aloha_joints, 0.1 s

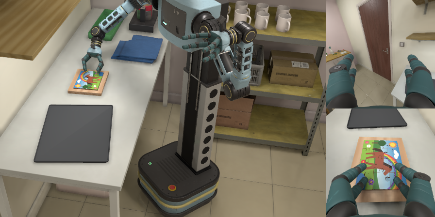R joints -34 60 2 79 134 -47 -21, 352 -425 55, 51 57 -64, 77 -64 5, 59, tips 19 -38 131, 19 38 131, -19 38 131, -19 -38 132. L joints 3 44 73 132 -97 85 -100, 361 469 627, 99 -8 -7, -9 -99 -12, 112, tips 19 66 131, 19 -66 131, -19 -66 131, -19 66 131. Torso joints 832. Base. Camera 1248 1504 1381, -47 -64 -60, -82 56 4
[0.059, 0.776, 1.282, 2.305, -1.692, 1.491, -1.745, 1.00, 0.019, 0.066, 0.131, 0.019, -0.066, 0.131, -0.019, -0.066, 0.131, -0.019, 0.066, 0.131, -0.600, 1.039, 0.035, 1.383, 2.341, -0.816, -0.367, 0.53, 0.019, -0.038, 0.131, 0.019, 0.038, 0.131, -0.019, 0.038, 0.131, -0.019, -0.038, 0.132, 0.832, 0.000, 0.000, 0.000]

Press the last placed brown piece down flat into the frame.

[0.059, 0.775, 1.282, 2.304, -1.692, 1.491, -1.745, 1.00, 0.019, 0.066, 0.131, 0.019, -0.066, 0.131, -0.019, -0.066, 0.131, -0.019, 0.066, 0.131, -0.563, 1.048, 0.012, 1.390, 2.327, -0.804, -0.339, 0.53, 0.019, -0.038, 0.131, 0.019, 0.038, 0.131, -0.019, 0.038, 0.131, -0.019, -0.038, 0.131, 0.833, 0.000, 0.000, 0.000]
